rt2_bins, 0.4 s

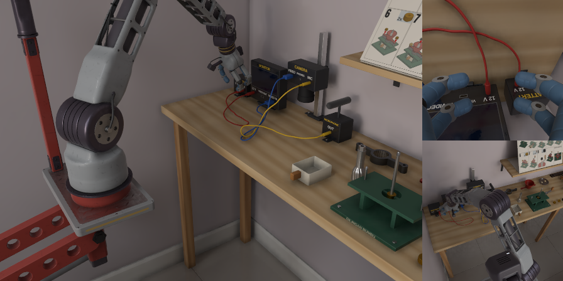R 938 257 92, 35 15 -93, -1 99 15, 54, tips 18 -35 136, 18 35 135, -18 35 135, -18 -35 136. Base. Camera 38 -1042 655, 46 77 -45, 85 -53 -3

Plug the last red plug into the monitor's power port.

0 99 130 152 157 69 125 97 128 122 133 128 135 134 128 136 134 128 121 134 128 128 128
